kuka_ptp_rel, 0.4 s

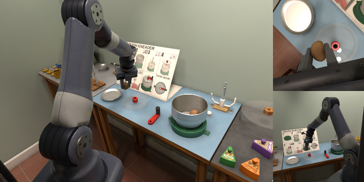R joints 3 41 82 21 49 -52, 580 34 902, 18 25 -95, 60 -79 -10, 30. Torso joints 474. Base. Camera -202 -328 1390, 79 30 -53, 29 -95 -11

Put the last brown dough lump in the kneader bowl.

PTP_REL {A1 8.77, A2 -6.18, A3 2.99, A4 -5.00, A5 5.37, A6 9.97}
GRIP(29.4)
